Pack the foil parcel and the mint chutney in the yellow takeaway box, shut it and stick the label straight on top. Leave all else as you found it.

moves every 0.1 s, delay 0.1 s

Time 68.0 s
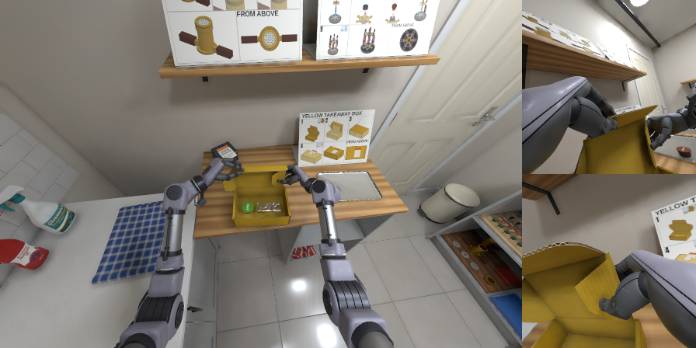C550 R521652371415551515506482598017t515532624i522563625m505563625r488561622l469561609e554636259 L480626359582547533479579442000t515461625i521446627m505446625r489448622l472451609e438642251 E500550

R499500495t500505499 Lt500498500i500501500m500501500r500501500l500501500
R499500495t500501500i500499500m500500499r500499500 Lt500497499i500496501m500501500r500501500l500499500
R499500496t500499500m500500499 Lt500498499i500496500m500499500r500499500l500499500
R500501496t500498500i500501500m500501500r500501501l500501500 Lt500502499i501492500m500495500r500496500l499494501
R502501496499500500500t500499500i500499500m500500501r500499500l500501500 L499499499t500499499i500499499m500498500l499498500
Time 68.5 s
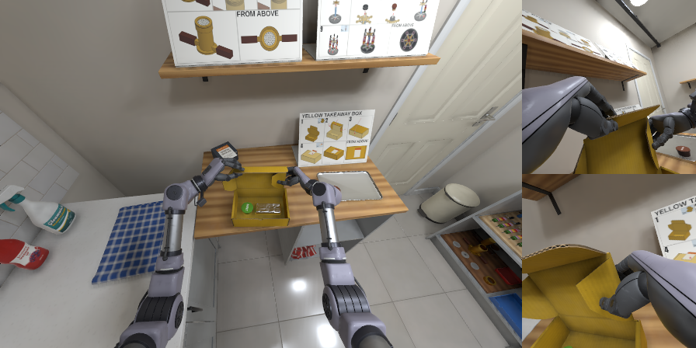C550 R521651369416551515507482598016t515533624i522564625m505563624r488561622l469560609e554638257 L480626359582547533478579442003t515463625i521444627m505446625r489447621l471450609e438642251 E500550

R508501497i500499500r500500499 L490494496499499500500t500502500i500497500m500496500r500495500l499496500
R514500497t501499500i500500499m500501500r500501499l500502500 L480489493498499499500t500502500i500499499l499496500
R517499498t501496499i500504499m500505499r500505499l499505500 L476490492497499499500t500506500i500495499m500494500r499494500l498490500
R518497499t501500499i500501499m500501499r500502500l500502500 L475494492496499499500t500502500i500499499m500498500r500498500l499495500
R516494500t500497499i500503500m500503500r500504500l499503500 L476505494491497498500t500504500i500497500m500496500r500496500l499493500
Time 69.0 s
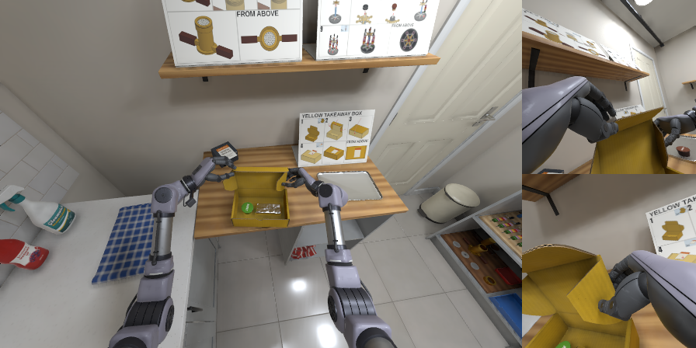C550 R527651367416551515507483598024t515528624i522567625m505566625r488564622l468564609e558639255 L472623356582547533480577439013t515467624i522439625m505439625r488440622l469441610e432642249 E500550

R514491500t500497500i500503500m500503500r500503500l499503500 L475516496486496497500
R513490499t500492500i501506500m500507500r499509500l498509500 L475521496484495496500t500506500i500495500m500494500r499494500l499494500
R512489499501500500500t500496501i500502501m500503501r500505500l499506500 L475522498484495496500t500502500i500498500m500498501r500498500l500498500
R511488497504499499500t500495501i500504501m500505501r499506500l499507500 L478522502485495497500t500504500i500496500m500495501r500496500l499496500
R509486494508498499500i500502500 L481520507486495497500t500502500i500498500m500498500r500498500
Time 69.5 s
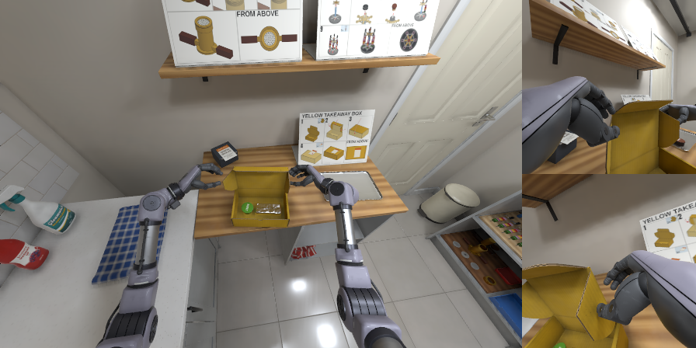C550 R534646367416551515506481598035t515522624i523572626m505572625r487572622l467572609e563639256 L458632353583550526490559420022t515472624i522435625m505434625r488435621l468435610e423644244 E500550

R506484491512496498500i500503499l499503500 L483518512486495497500t500505500i500495500m500495500r500495500l499495500
R503482489516495497500t500501500i500499500m500498500r500498500l500499500 L485516516486496498500t500502500i500499500m500499500r500498500l500499500
R502481489517494496500r500498500 L487515518487496498500t500504500i500496500m500496500r500496500l499496500
R500482488517494496500t500502500i500499500m500498500 L490515519488495498500t500502500i500498500m500498500r500498500l500498500
R497480488518494497500i500499500r500499500l500499500 L496515517489496498500t500505500i500495500m500495500r500495500l499495500
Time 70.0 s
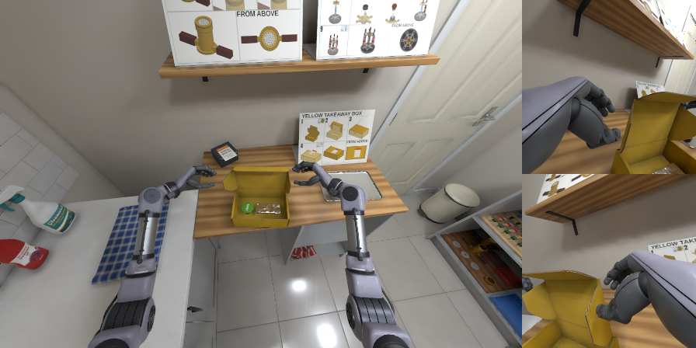C550 R537637362417552522497456590037t515521624i523573626m505572625r487573622l466574609e569641251 L450641361583551520500537407032t515476624i522430625m505429625r487430622l467429610e421640248 E500550

R495479489518494497500 L502514516491497499500t500502500i500498500m500498500r500499500l500499500
R492477491517494497500 L507513515493497499500t500505500i500496500m500496500r500496500l499496500
R490477491517494497500t500499500r500501500 L511512515494498499500t500502500i500498500m500498500r500499500l500498500
R489477491518494497500 L513512515494498500500t500505500i500495500m500495500r500495500l499495500
R490478492516495497500 L512511514494498500500t500505500i500495500m500495500r500495500l499495500
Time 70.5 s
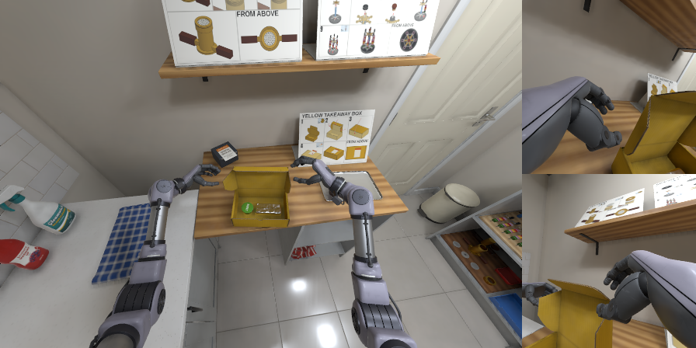C550 R533625356418548530484430569036t515521624i523572626m505572625r487573622l466573609e572643249 L453649369584551516505522403041t515481624i523426625m505424625r487426622l466425610e427635257 E500550

R494486495509497498500 L507507509496498500500m500497500
R497496498503498500500
Lr500499500
hold
R499501501t500501500r500499500
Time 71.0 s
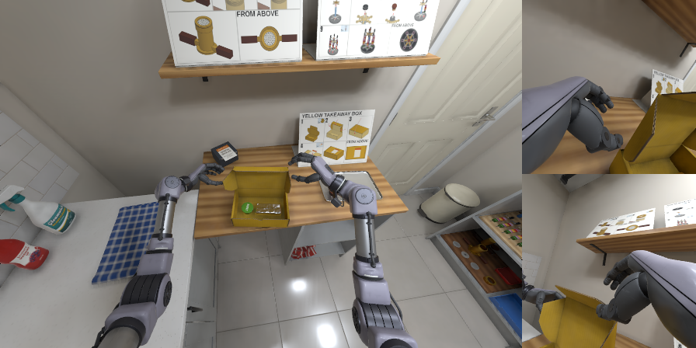C550 R530620355417546532480422560037t515521624i523572626m505572625r487573622l466573609e573642249 L455651372584552515507517402050t514486624i523421625m505420625r486421622l465420610e431632261 E500550

R488507505497501501500
R476512509495503501500t500502500i500497500m500498500r500498500l500498500
R474513510496502501500t500505500i499494500m500495500r500495500l501495500
R480511508t500505500m500495500l501495500
R490506504500501500500t500504499i500497499m500499499r500496500
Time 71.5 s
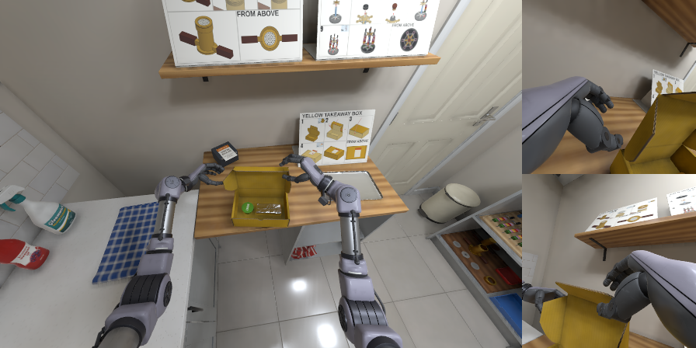C550 R521625358417546532482425564029t515524624i522568626m505569625r487569622l467570609e564643250 L455651372584552516507517402050t514486624i523421625m505420625r486421622l465420610e431632261 E500550

R496502501t501510498i500494499m500497499
Rt499500500i500499500m500499500
Rt500504499i500497499m500498500r500496500l501496500
Rt499497501i500500501m500500501r500499500l500499500
Rt500502501i500497501m500497501r500496500l501496500
Rm500495500r500495500l501495500
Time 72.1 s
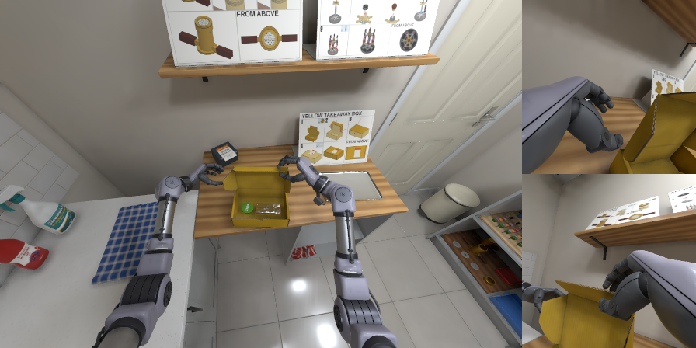C550 R520625359418546532483425564020t515530624i522564625m505566625r488565622l468566609e561643251 L455651372584552516507517402050t514486624i523421625m505420625r486421622l465420610e431632261 E500550

Rt500504500i499494499m500494499
Rt500505500i499493500m500494500r500495500l501495500
Rt500505500m500495500r500495500l501495500
Rt500504500i499495500m500495500r500495500l501495500
Rt500505500i499494499m500495500r500495500l501495500
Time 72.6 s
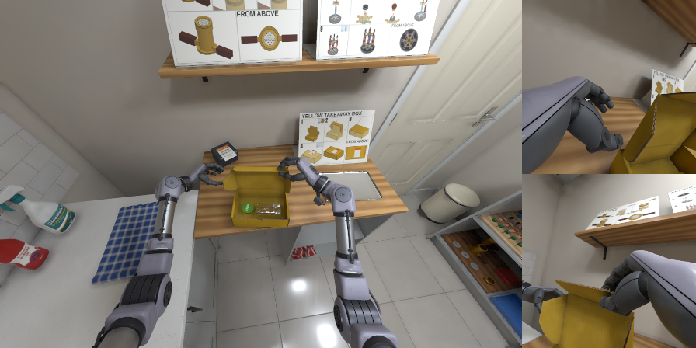C550 R520625359418546532483425564006t515535625i521556626m505558625r488557622l470558609e561643251 L455651372584552516507517402050t514486624i523421625m505420625r486421622l465420610e431632261 E500550

Rt500505500m500495500r500495500l501495500
Rt500503500i500498499m500495500
Rt501511496i499493497m500498498r500495500l501495500
Rt502521491i499488495m500496497r500497499
Rt504528486i499485493m500495496r500495498
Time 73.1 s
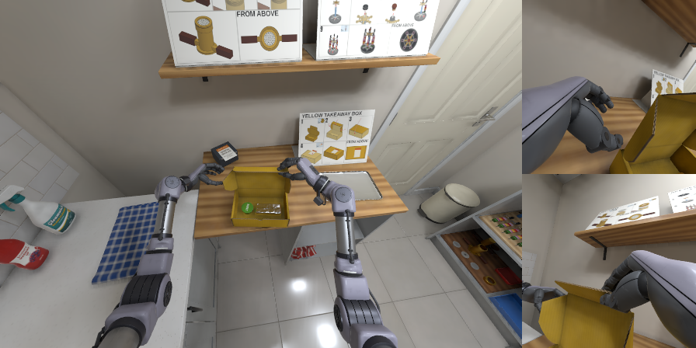C550 R520625359418546533483425564000t515538625i521552625m505553625r489552623l471551610e561643251 L455651372584552516507518402050t514486624i523421625m505420625r486421622l465420610e431632261 E500550

Rm500494497r500494497
Rt504527487i499484493m500493497l500499500
hold
Rm500494497r500495498 L503500499
L513500494500501499500
L524501489
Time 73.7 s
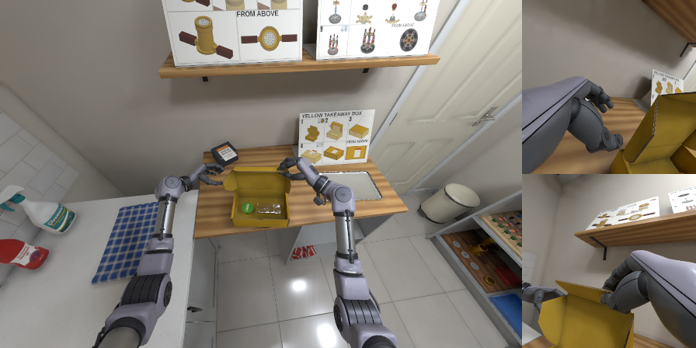C550 R520625359418546533483425564000t515539624i521552625m505552625r489551622l472549610e561643251 L456651372584552516507518402050t514486624i523421625m505420625r486421622l465420610e431633261 E500550

L529502488
Rl500498499 L527501491t501499500r500501500
L526500494m500501500l500501500
L525500495t501498500i500502500m500502500r500502500
L522500497t501497500m500501500l500502500
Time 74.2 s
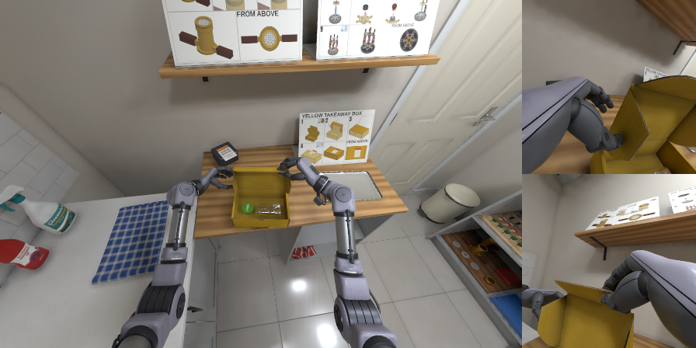C550 R520625359418546533483425564000t515539624i521552625m505552625r489551622l472548609e561643251 L469651367584552515507517402049t514485624i523421625m505420625r486421622l465420610e440639256 E500550

L519501498t501492499i500505499m500502499r500504500l501504500
L516501499t502483497i499509499m500505499
R500501500499500500500 L513500499t502484497i499508499m500505499r500505500l501505500
L508500501t501495500i500502500m500502500
L503500503t501498500i500505499m500503500r501506500l501506500
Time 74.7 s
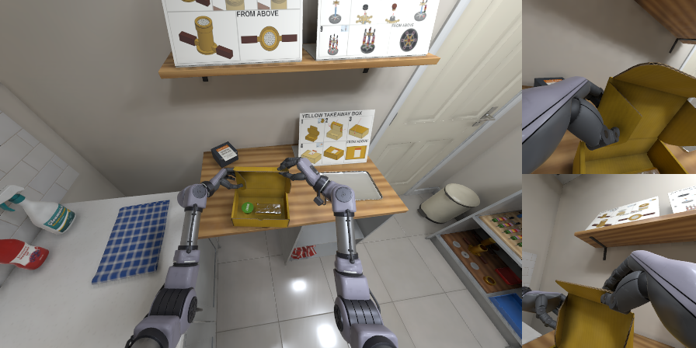C550 R520625359418546532483425564000t515539624i521552625m505552625r489551622l472548609e561643251 L479652366584551515507517402030t515472622i523428625m505426624r487426622l466425610e447640254 E500550

L500500503t501498500i500506499m500503500
L500500503t501500500i500502500r500504500l501504500
L500500503t501498500r500503500
L500500504m500501500l500502500
L500500504t500498500i500501500
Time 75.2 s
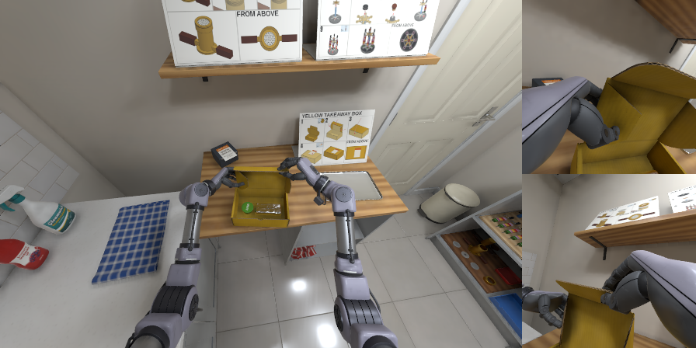C550 R520625359418546533483425564000t515539624i521552625m505552625r489551622l472548609e561643251 L479652368585551515507517402027t515472623i522431624m505429624r487433622l468432610e447638256 E500550

Rm500495498r500494497l499500500 L500500503i500502500m500501500r500501500
L500500503l500501500
L500500503t500497500m500501500r500501500
L500500503i500501500l500501500
L500501503m500501500r500501500
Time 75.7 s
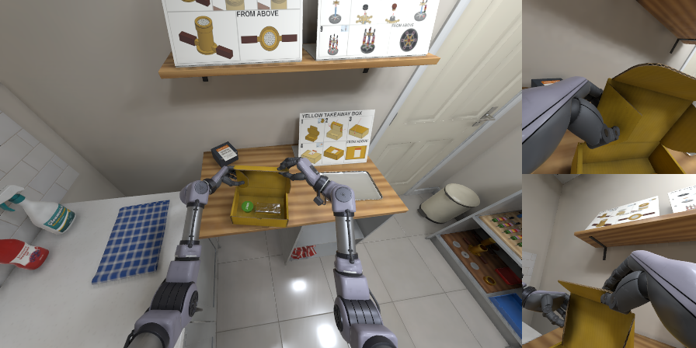C550 R520625359418546533483425564000t515539624i521552625m505552625r489551622l472548609e561643251 L479651370585551515507517402026t515473623i522432625m505430624r488434622l468433610e447637258 E500550

Lt501496499i500502500m500501500r500502500l500502500
Lt501496499m500501500
Lm500501500
Rt503519492i499488495m500497498r500497499 Lt500495499i500502500m500501500
Rt501506499i500497499m500499500r500499500 L500500498t500494499m500502500r500502499
Rt500499500i500501500m500501500r500501500 L500500497t501493498i500503499
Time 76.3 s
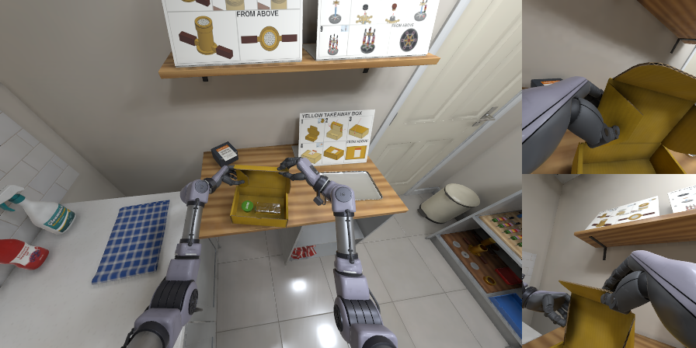C550 R520625359418546533483425564000t515539624i521552625m505552625r489551622l472548609e561643251 L479652371585551515507517402024t515472623i522434625m505432624r488435622l468435610e447636258 E500550

Rl500501500 L501500496t501492499i500505499m500502500l500501500
Rt500501499r500499500 L501500495t501492499i500506499m500502500
Rr500499500 L501500495t501492499i500506499m500502500l500501500
Rt500499500i500502500m500502500r500502500l499502500 L500500496t501495499i500504499l500501500
Rt500495500i501507500m500506500r499507499l499503499 L500500496t500500499i500501500m500499500r500499500l500499500
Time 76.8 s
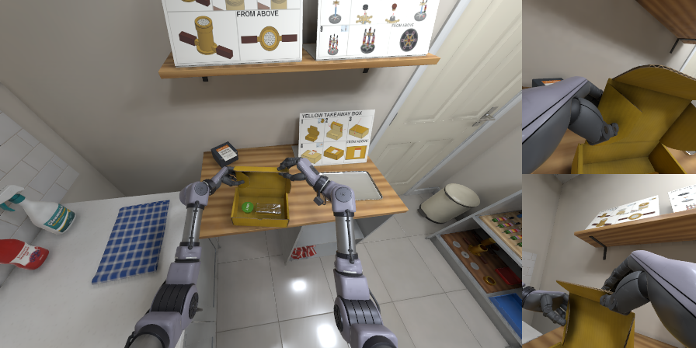C550 R520625359418547532483425564002t515537624i521554626m505554625r489552622l472549609e561643251 L479652368584551515507518402016t515466623i522435625m505435624r488436621l468436610e447638256 E500550

R502498499t500498500i500505500m500503500r500505499l499505500 L498500497t500501500m500500499r500501500l500501500
R511493495t500496500i501506500m500505501r499508500l498507500 L492500497t500501500i500500499m500499500r500500501l500499500
R520489492t500499500i500502500m500502500r500504500l499506501 L485500498i500501499l500501500
R522488493498500501500t500496500i500504500m500506500r499506500l499506500 L483500498t500499500i500501500r500499500l500499500
R520490496495500501500t500499500i500501500m500502500r500502500l499506500 L483498499t500501500i500499500m500498500r500498499l500498500
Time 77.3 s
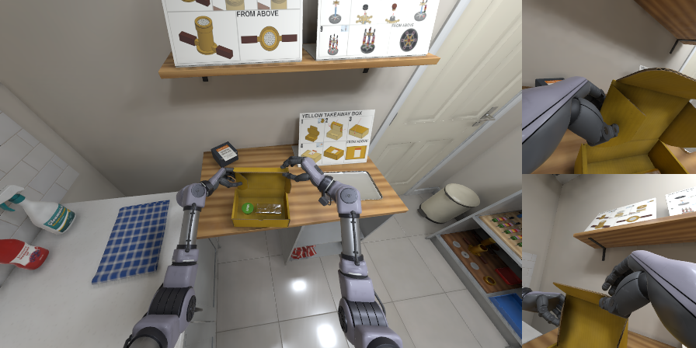C550 R524623357418547532483425564013t515532624i522561625m505560625r488561621l470557609e565643250 L476651367585551515507517402020t515468623i522433625m505434624r488436622l468436610e445639255 E500550

R516494501489501500500t500496500i500504500m500505500r500504500l499507500 L485495500t500505500i500496500m500495500r499494499l499494500
R512497505484502500500t500498500i500502500m500502500r500501500 L487492500t500503500i500499500m500498500r500498500l500498500
R510499507482502500500t500495500i500505500m500505500r500504500l499506500 L488491501t500506500i500497500m500497500r500496500l499496500
R509501508482502499500t500498500i500502500m500501500r500502500l499503500 L489491501t500503500i500499500m500499500r500498500l500498500
R509500509482502499500t500496500i500504500m500504500r500505500l499505500 L490490500t500506500i500495500m500495500r499493500l499493500
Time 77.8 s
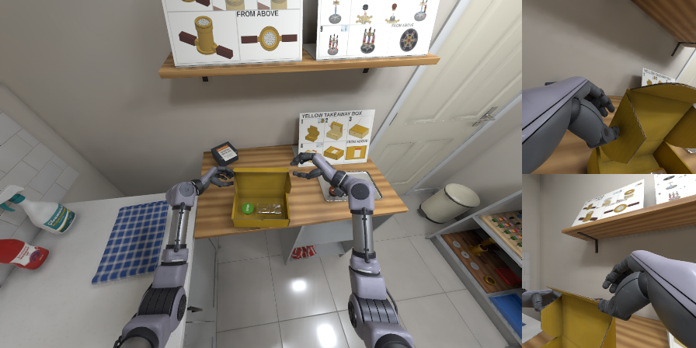C550 R533620357418552523485441580022t515528624i522565625m505565625r488565621l468565609e570640252 L468649367585551515507518402027t515473623i523430625m505430624r487432621l468432610e439639255 E500550

R508500511481502499500t500498500i500501500m500501500r500502500l500502500 L491487501500501501500t500509501i501492501m500492501r499491500l498490500
R508501512481502499500t500495500i500504500m500505500r500504500l499504500 L491479503496504502500t500509501i501493500
R508500513481502499500t500498500i500502500m500502500r500501500l500501500 L491470505492506502500t500503501i500499500m500500501r500499500l500499499
R507500514482503499500t500495500i500505500m500504500r500504500l499504500 L492465507491507503500t500503500i500499500m500499500r500499500l500499499
R506500514481503499500t500498500i500502500m500501500r500502500l500502500 L494465507490507504500t500502500i500498500m500498500r500498500l500498500
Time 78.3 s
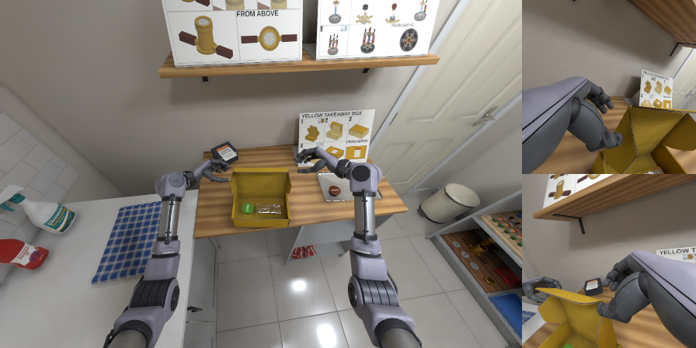C550 R537621363419558506487473595032t515523624i522570625m505570625r487570621l467571609e570632262 L463639368584554508502512401046t515483624i523422625m505423626r486422621l465422610e435634260 E500550

R503500513481502499500t500495500i500504500m500504500r500505500l499504500 L497466506490507504500t500503500i500498500
R498499512483502499500t500498500i500501500m500502500r500502500l500502500 L503470506491507503500
R485499510488501500500t500496500i500504500m500505500r500504500l499504500 L517477504494505502500
R471498508495500500500t500495500i501506500m500506500r500505500l499506500 L530485503497502502500
R462499505498500499500 L540492501499501501500
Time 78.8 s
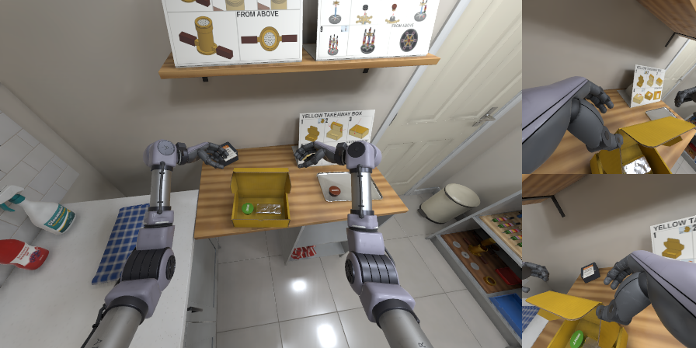C550 R536621369419558490491504600041t515518624i523574626m505574625r487575621l466575609e566620272 L464623370581558489490496401050t515485625i523421625m505421625r486420621l465420610e435617273 E500550

R463499503r500503500 L538496501
R476499501 L525499500
R492499500
hold
R500500500
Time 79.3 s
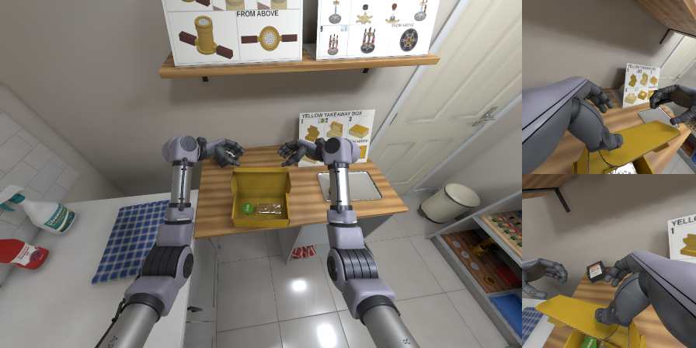C550 R522620370420559489491506599050t515514624i523579626m505579625r486579621l465580609e555618274 L479620370580558488489495401050t515485625i523421625m505421625r486420621l465420610e446617275 E500550

R500502498 L500502498
R499508491501499500500 L500508491501501500500
R498514484502497500500 L500514483502502501500
R497516479504494500500 L501515478504504501500
R498513478506493499500 L502512478506506500500
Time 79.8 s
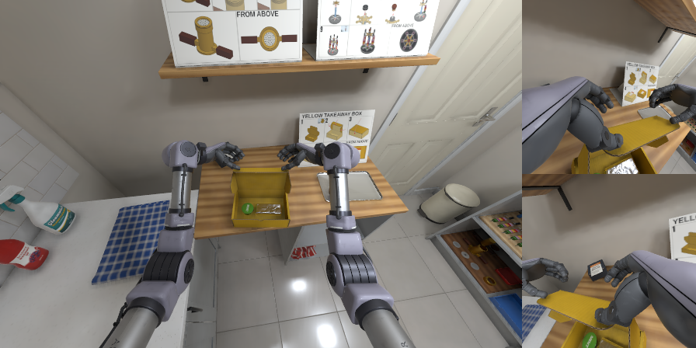C550 R521623367420559489489504599050t515514624i523579626m505579625r486579621l465580609e555623271 L479624367580559488488496401050t515485625i523421625m505421625r486420621l465420610e446622271 E500550

R498512478507493499500 L502512478507507500500
R498513478508494500500 L502513478508506501500
R499515478510496500500 L501514478510504500500
R499516479512498500500t500501500r500499500l500499500 L500516478511502500500t500499500i500501500m500501500r500501500l500501500
R499517484510500500500i500499500m500499500 L500517484510500500500
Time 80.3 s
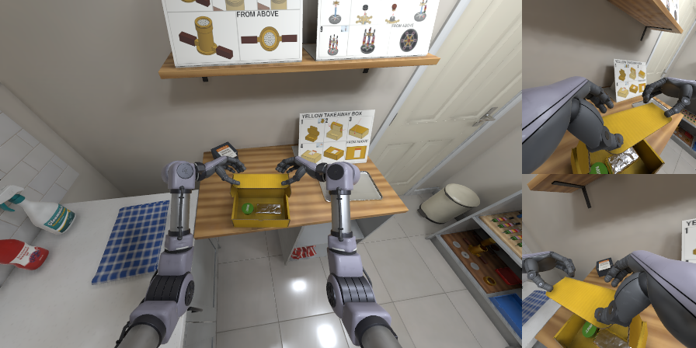C550 R521631355422562490478489597050t515515624i523579626m505579625r486579621l465580609e557635261 L480630355578562489478511403050t515485625i523421625m505421625r486420621l465420610e444634261 E500550

R500517491507500500500t500503500i500498500m500500501r500500501l501497500 L500517492507500500500t500497500i500502500r500500501
R500514501501500500500m500499500l501495500 L500514501501500500500t500496500l501503500
R500510510496500500500t500508499i500497499m500498499r500499500 L499510510496500500500t500492499i500503499m500503499r500501500l501505500
R500507514494500500500 L499507514494500500500t500492498i500504499
R500505513494500500500t499507499i500497500 L500506513493500500500t500492499m500503500l501503500
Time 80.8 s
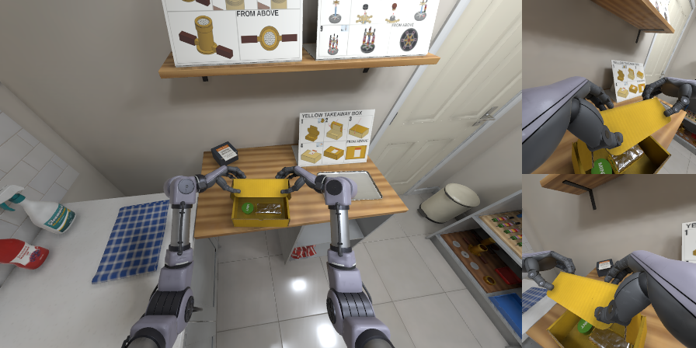C550 R520638352422563494478482596047t516517624i523578625m505579625r486579622l466575609e557639255 L480638353578563494478518404045t516482625i523423625m505422625r486421622l466424610e444639256 E500550

R501505512493499500500t499507499i500496500m500497500r500499500l500498500 L500505511493501500500t500493499i500504500r500501500l501503500
R500505510494498500500t500508499i500495500r500499500 L500505510494502501500t499493499i500505500m500503500r500501500
R500506508495497499500t500508499i500494499m500496500r500498500l501497500 L501506508495503501500t499493499i499506500m500504499l501502500
R499507503497495498500t499508499i500494499m500497500 L501508503498505502500t499493499i499507499m500504499r500502500l500502500
R499508494505496498500t499507499i500494499m500497500l501497500 L501509494505505502500t500493499m500503500l501502500
